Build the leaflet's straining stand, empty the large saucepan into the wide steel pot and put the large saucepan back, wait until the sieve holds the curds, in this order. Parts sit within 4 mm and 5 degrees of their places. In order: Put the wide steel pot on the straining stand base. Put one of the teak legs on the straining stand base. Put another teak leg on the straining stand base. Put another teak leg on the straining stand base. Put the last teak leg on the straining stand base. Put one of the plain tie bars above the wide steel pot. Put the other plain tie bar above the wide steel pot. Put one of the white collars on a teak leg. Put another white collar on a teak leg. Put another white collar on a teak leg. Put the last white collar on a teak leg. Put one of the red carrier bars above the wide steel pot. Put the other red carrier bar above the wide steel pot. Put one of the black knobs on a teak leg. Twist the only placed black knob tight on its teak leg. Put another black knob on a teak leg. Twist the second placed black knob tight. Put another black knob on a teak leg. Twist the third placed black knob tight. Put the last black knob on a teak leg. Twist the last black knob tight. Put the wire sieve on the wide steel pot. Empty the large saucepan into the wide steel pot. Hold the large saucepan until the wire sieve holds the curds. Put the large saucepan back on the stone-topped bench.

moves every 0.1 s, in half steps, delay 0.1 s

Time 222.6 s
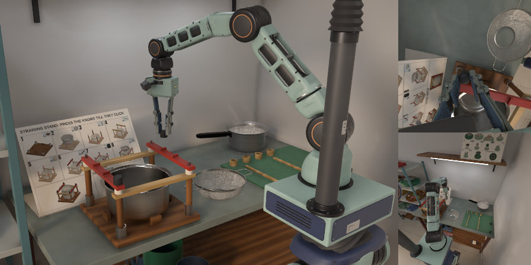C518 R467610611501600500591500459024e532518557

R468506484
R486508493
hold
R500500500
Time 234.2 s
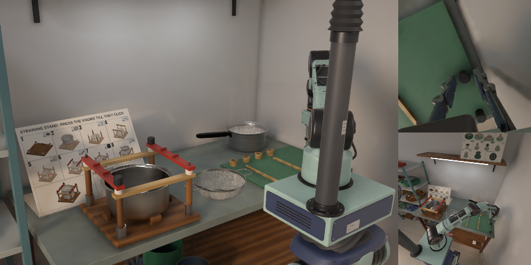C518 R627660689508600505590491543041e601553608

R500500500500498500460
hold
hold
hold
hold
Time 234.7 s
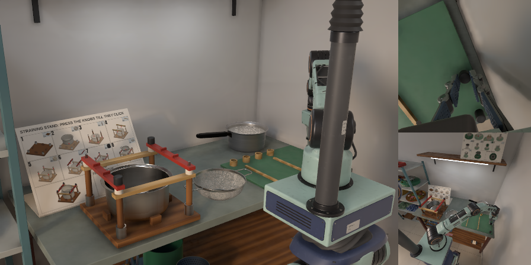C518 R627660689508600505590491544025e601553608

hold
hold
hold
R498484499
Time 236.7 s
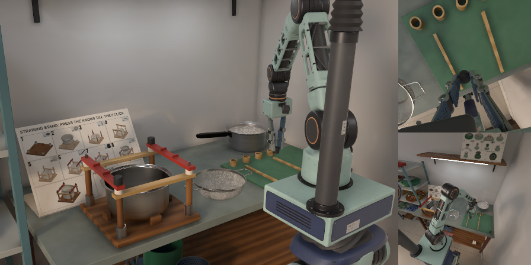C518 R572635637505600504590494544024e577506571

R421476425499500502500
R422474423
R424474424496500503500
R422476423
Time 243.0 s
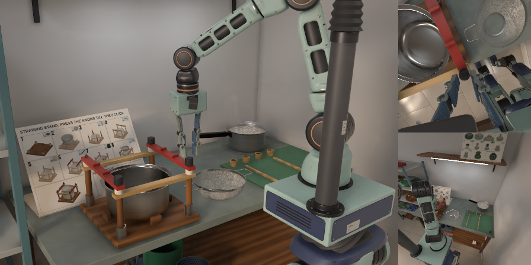C518 R491610558502600502590497544022e563496536

hold
hold
hold
R500504500
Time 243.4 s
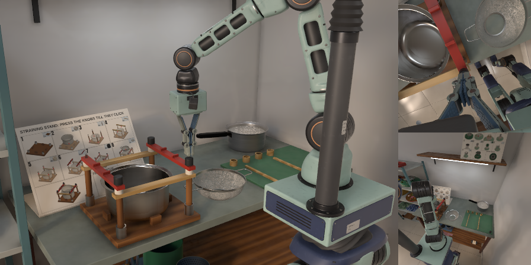C518 R491610558502600502590497544000e563496536

R500508500
R500512500
R500512500
R500510500
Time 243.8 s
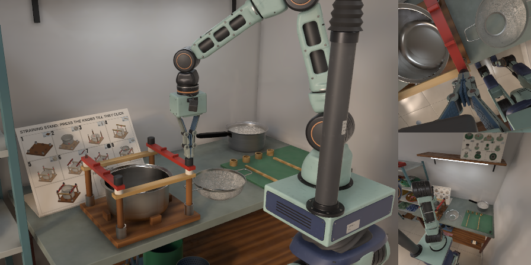C518 R491612558502600502590497544000e562497536

R500510500
R502514501
R502518501
R502522501
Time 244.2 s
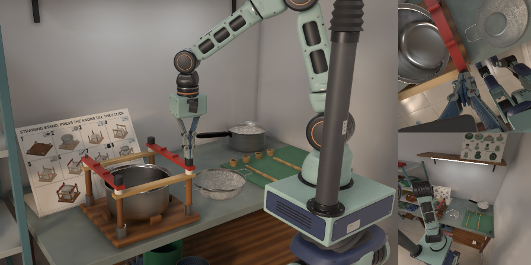C518 R491613558501600502590498544000e562497537

R502526501
R503530499
R504534500
R504538500
R496502503500500500500
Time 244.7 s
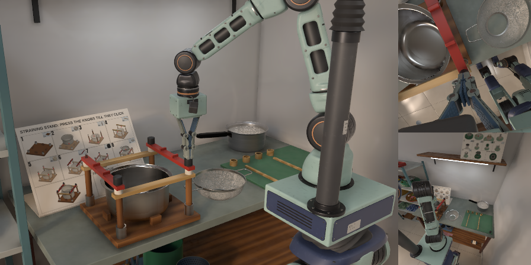C518 R490613558500600502590499544000e561497537

hold
R496504500
hold
hold
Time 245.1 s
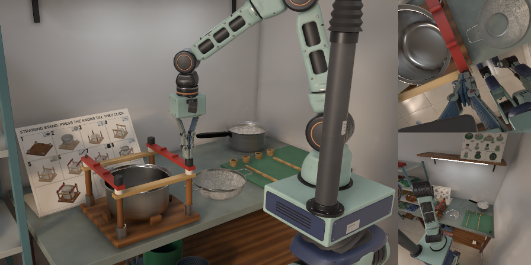C518 R490613559500600502590499544000e562497537

hold
R504488502
R510474507500500500505
R535474524500500500507
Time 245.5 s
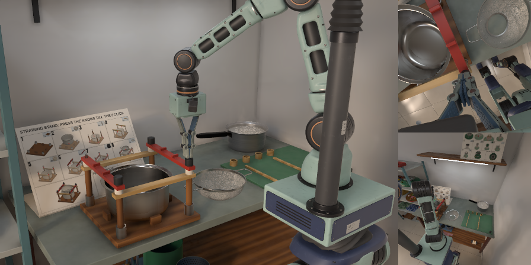C518 R490611559500600503590499544000e562497536

R561488544500500500508
R577506556
R584516559499500497503
R588522561
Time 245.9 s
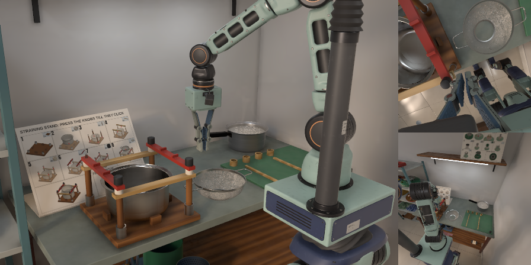C518 R504610568500600502590499544007e570494534

R587524563501500498503
R586524560
R586524560
R585526562
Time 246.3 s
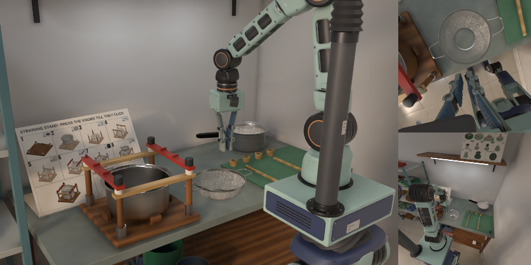C518 R523615581501600502590498544011e576494533

R585526562501500498505
R586524560
R588524561
R588524561502502496500
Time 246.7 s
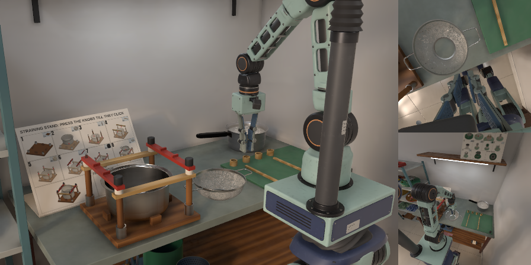C518 R542621594501600502590498544016e577494536

R588526561502502496505
R585524562
R587524563
R587524563
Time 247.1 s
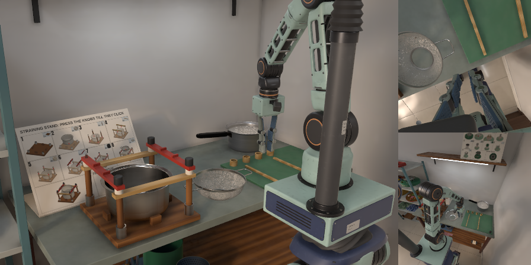C518 R561626607502600502590497544021e577495543

R586524560504500497505
R588524561
R588524561
R587526563501500498500
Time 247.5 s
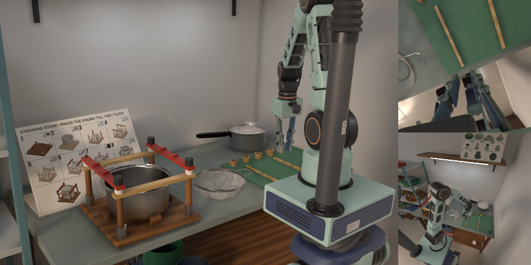C518 R580631620503600502590497544026e578498555

R587526563501500498505
R588524561
R588524561
R586524560502500496500
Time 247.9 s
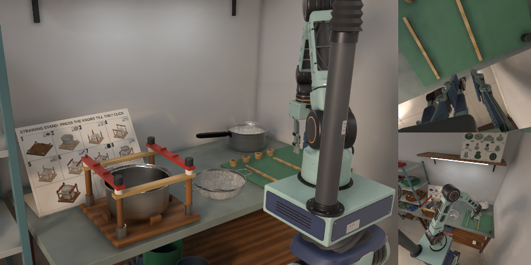C518 R600637634503600502590497544031e583504569

R588524561502500496505
R588524561
R586524560
R585524562
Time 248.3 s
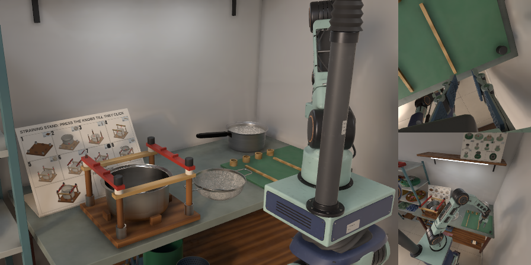C518 R619642646504600502590496544036e591513581

R585524562501500498504
R579522557
R567520549
R549514536504500497500
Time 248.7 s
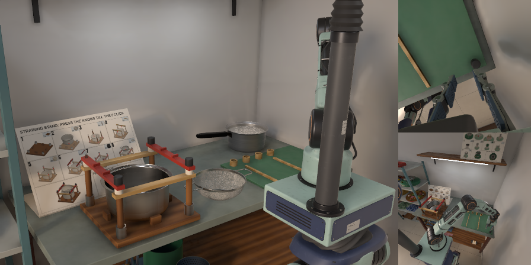C518 R637647659504600501590496544040e601525592

R533510523
R516504512
hold
R500500500
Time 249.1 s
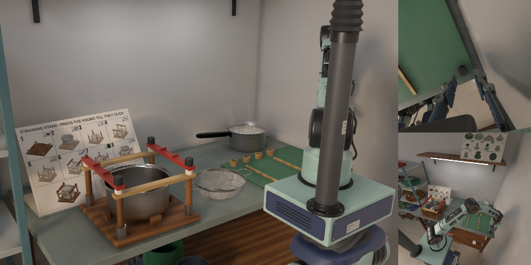C518 R643649663505600503590494543040e605531595

hold
R500500500
hold
R498508499
R498522499
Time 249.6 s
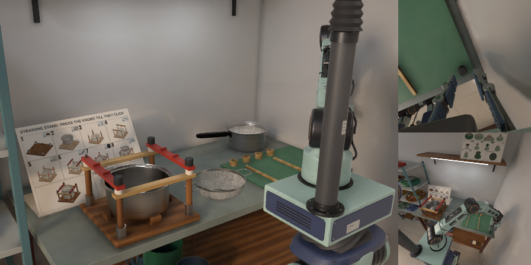C518 R643649663505600503590494543040e605531595

R498534499499500502500
R498542499
R500540500
R500532500
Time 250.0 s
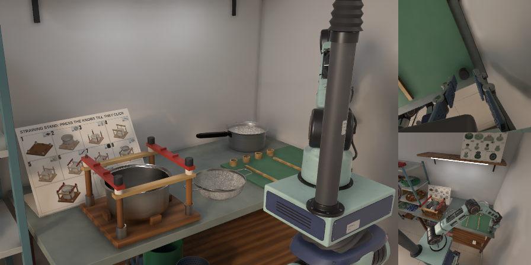C518 R642657663504600502590495543040e606534597

R500520500
hold
hold
R500498500500500500460
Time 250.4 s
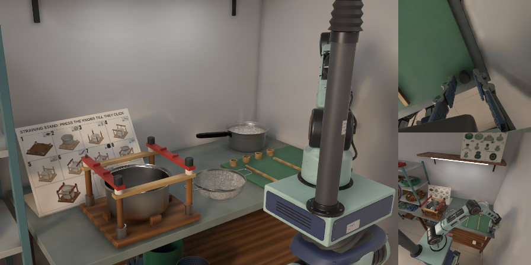C518 R642660663504600503590495543040e607537599

hold
hold
hold
hold
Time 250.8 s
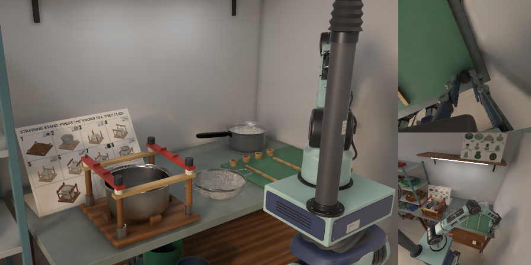C518 R642660663504600503590495543025e607537599

hold
hold
hold
R502490501
R501480498
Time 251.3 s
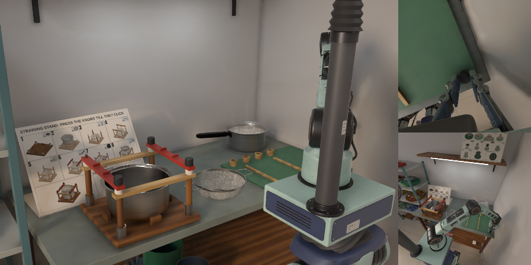C518 R642660663504600503590495543024e607537599

R501476498
R500480500
R499488502
R500494500
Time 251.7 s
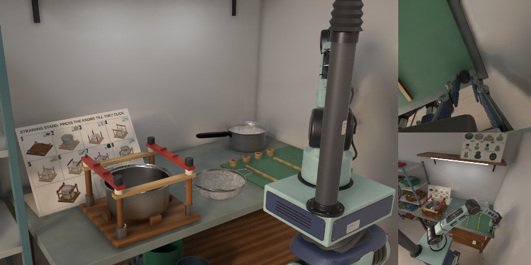C518 R642656663504600503590495543024e606534597

hold
hold
hold
B500504500
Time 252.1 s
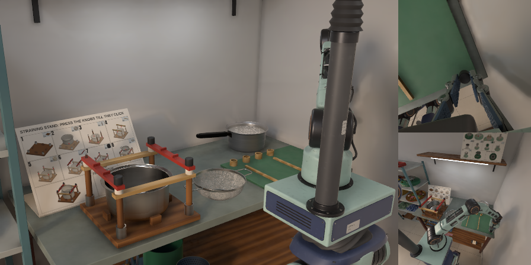C518 R642655663504600503590495543024e606534597

B500511500
B501519500
B501525500
B501529500
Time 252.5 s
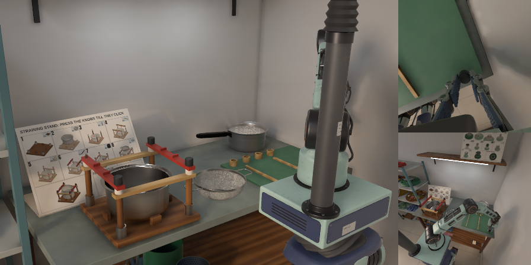C518 R638655660504600502590495543024e603534595

B501532500
R500500500 B502533500
B502532500
B501528500
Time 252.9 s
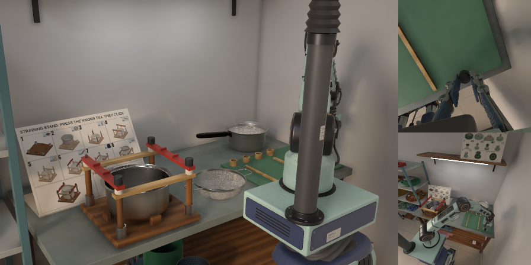C518 R626655653504600503590495543024e591534588

B501522500
B501516500
B500508500
hold
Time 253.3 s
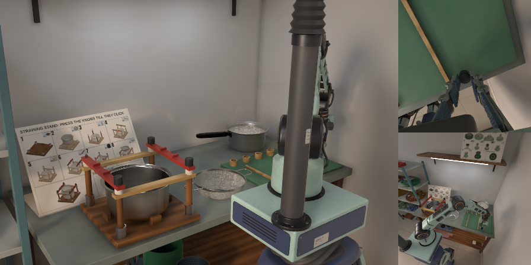C518 R618655648505600503590495543024e583534582

hold
hold
hold
hold
hold
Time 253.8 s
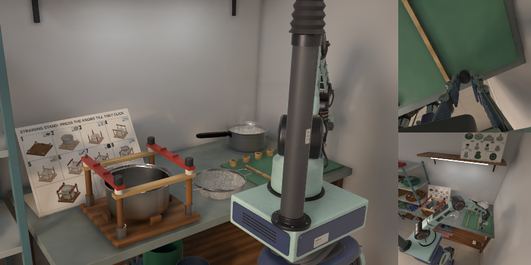C518 R619655648504600503590495543024e582534582

R485496495
R464490487
R444482479
R428478474
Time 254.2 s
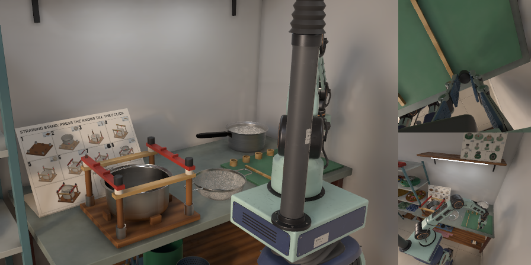C518 R613654646504600503590495544024e580532581

R416474467
R406472465
R402470463
R402470463496500503500
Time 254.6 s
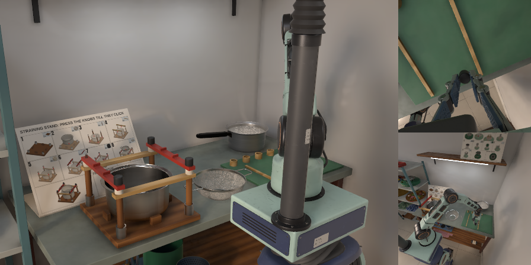C518 R595648639505600503590494544024e570522575

R402470463
R402472463
R402472463499500502500
R402470463
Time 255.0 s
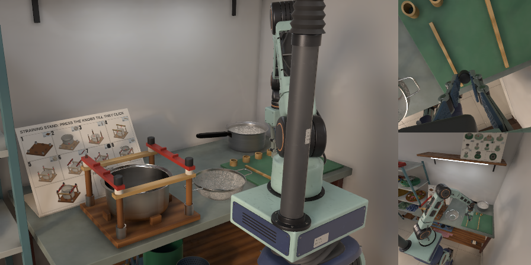C518 R573642631504600502590495544024e560513567

R404470464
R404472464
R405472462
R402470463
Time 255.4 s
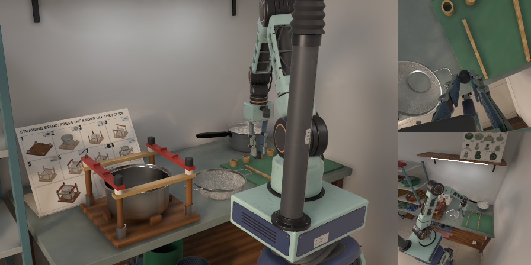C518 R552635624504600502590495544024e551507557

R402470463498500504500
R402472463
R402472463
R402470463
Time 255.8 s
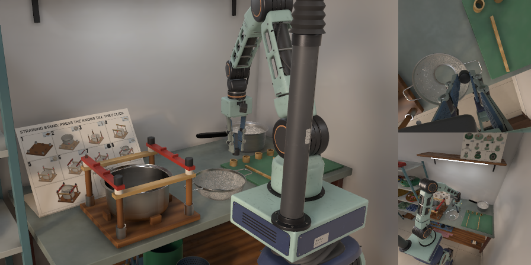C518 R531629616503600502590497544024e545503549

R402470463
R404472464
R402472463499500502500
R402470463
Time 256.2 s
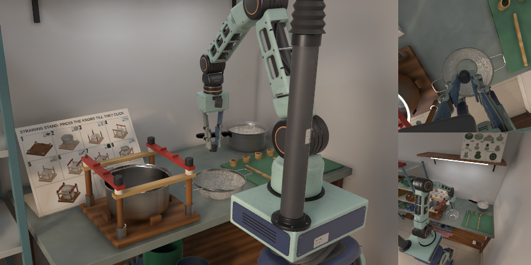C518 R510622608503600502590497544024e540502542

R404470464
R402472463
R402472463499500502500
R402472463
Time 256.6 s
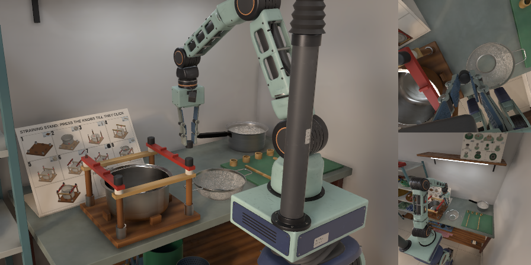C518 R488616600503600502590497543024e534502539

R402470463
R404470464499500502500
R402470463
R404472464
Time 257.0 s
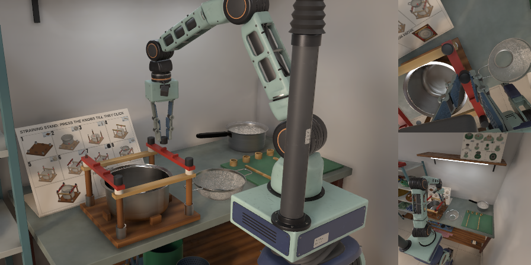C518 R467609593502600501590498543024e527504537

R402472463499500502500
R402472463
R402470463
R404472464499498502500
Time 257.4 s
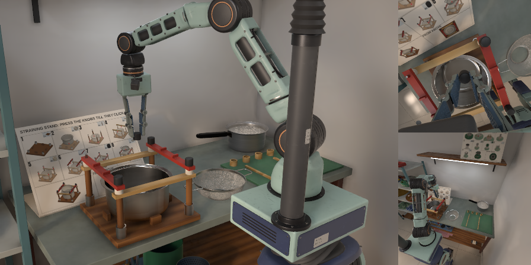C518 R446603585502600501590498543024e517509537

R402472463
R402476463
R401490462
R404510464
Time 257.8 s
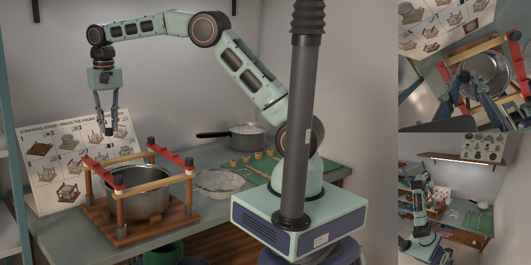C518 R425597577501600500590499544024e504519538

R425538472
R451558482
R475554492500500504500
R489538499
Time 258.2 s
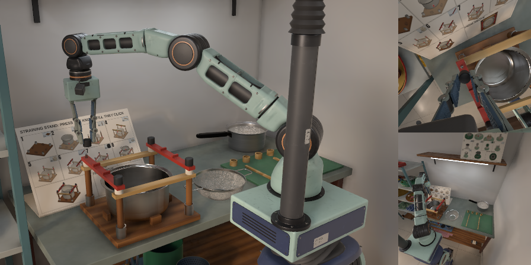C518 R410606572501600500590499544024e491534537

R499518502
hold
R500500500
hold
hold
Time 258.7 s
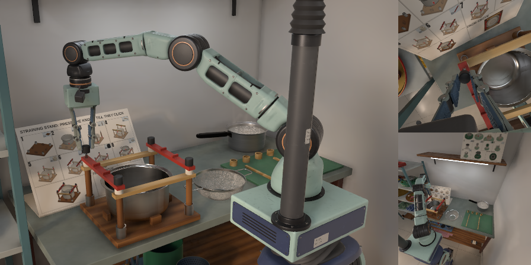C518 R410610572500600500590500544024e491534537

R500502504499500497500
R499504506500500496500
R496506509500500496500
R496506507
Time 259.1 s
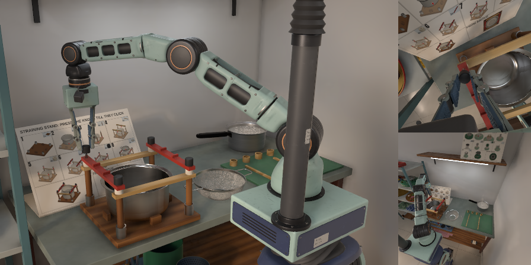C518 R410610573502600500590498544024e490536538

R497506505501500498500
R500508504501500498500
R499510502
R499510502
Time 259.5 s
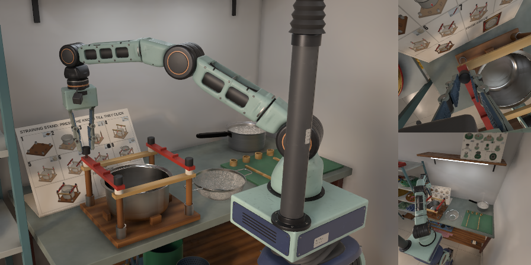C518 R409612574503600500590497544024e488540539

R500510500
R500510500
R500510500
R500510500
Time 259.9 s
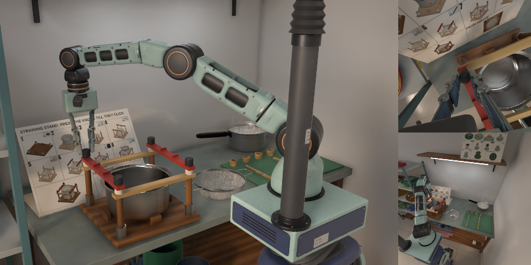C518 R409614574503600501590497544024e488540539

hold
hold
hold
R500504500500500500511
hold
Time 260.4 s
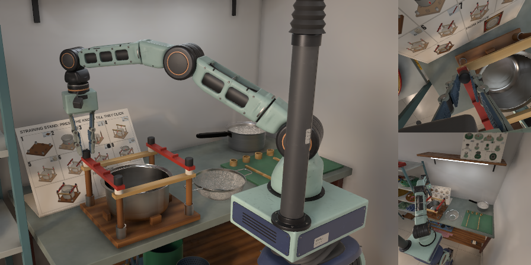C518 R409615574503600501590497544024e487540539

hold
hold
R500498500
R500494500
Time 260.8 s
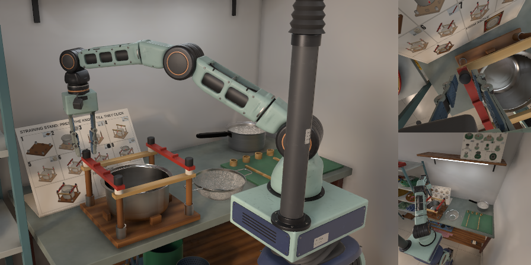C518 R409615574503600501590497544035e488540539

R500492500
R500490500
R500490500
R501490498
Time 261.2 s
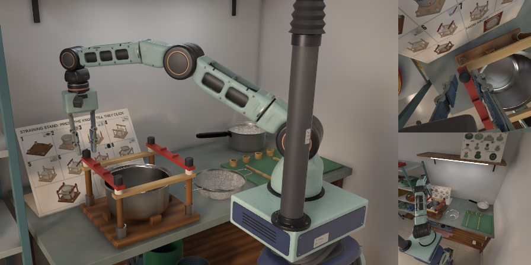C518 R409614574503600501590497544035e488540539

R501490498
R500488500
R500490500
hold
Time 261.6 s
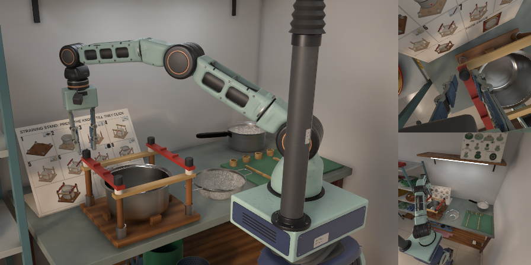C518 R409611574503600501590497544035e488540539

hold
R500500500498500499465
hold
R500500500500500500500
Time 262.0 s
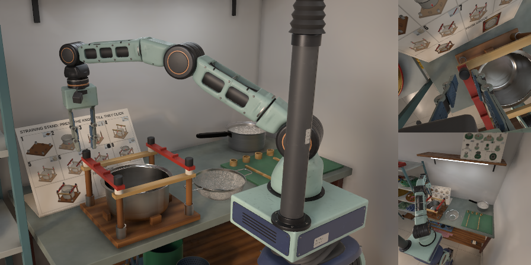C518 R409611574503600500590497544035e488540539

R500500500
hold
hold
hold
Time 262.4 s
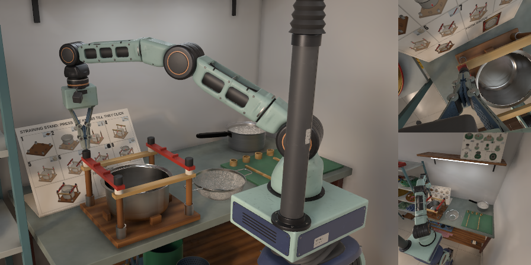C518 R409611574503600500590497544000e488540539

R500504500
R500508500
R500512500
R500512500
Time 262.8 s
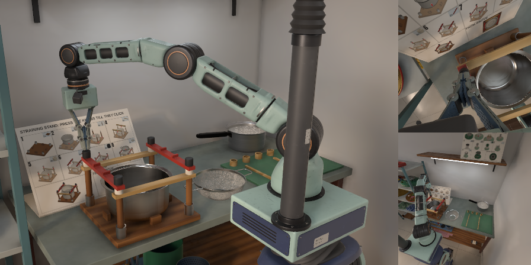C518 R409612574503600500590497544000e488540539

R500510500
R502512501
R500516500
R500520500
